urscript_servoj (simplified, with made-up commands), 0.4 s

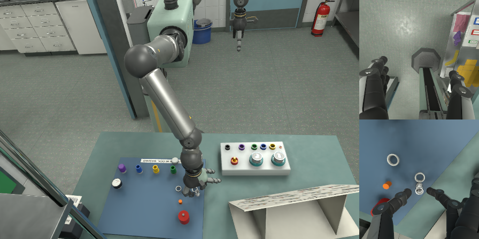R joints 10 119 -68 100 -30 21 49, 206 -692 45, 1 1 -100, 75 66 1, 31, tips 0 -25 145, 23 103 129, 0 24 146, -23 98 133. L joints 130 39 -110 134 -73 26 -86, 380 155 236, 0 0 -100, 0 -100 0, 126, tips 0 76 145, 23 -74 147, 0 -74 147, -23 -74 147. Torso joints 770. Base. Camera 312 -1157 945, -19 68 -71, 98 14 -12
right: servoj([0.1723, 2.0766, -1.1871, 1.7398, -0.5304, 0.3660, 0.8537])
right: rq_move(192)
right: set_thumb([0.000, -0.025, 0.145])
right: set_index([0.023, 0.103, 0.129])
right: set_middle([0.000, 0.024, 0.146])
right: set_ring([-0.023, 0.098, 0.133])
left: servoj([2.2604, 0.6785, -1.9160, 2.3462, -1.2716, 0.4492, -1.4976])
left: rq_move(0)
left: set_thumb([0.000, 0.076, 0.145])
left: set_index([0.023, -0.074, 0.147])
left: set_middle([0.000, -0.074, 0.147])
left: set_ring([-0.023, -0.074, 0.147])
set_torso([0.770])
set_base([0.000, 0.000, 0.0000])

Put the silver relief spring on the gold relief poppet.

right: servoj([0.1699, 2.0613, -1.1903, 1.7328, -0.5256, 0.3557, 0.8526])
right: set_thumb([0.000, -0.026, 0.145])
right: set_index([0.023, 0.102, 0.129])
right: set_ring([-0.023, 0.103, 0.129])
set_base([0.000, 0.000, -0.0003])
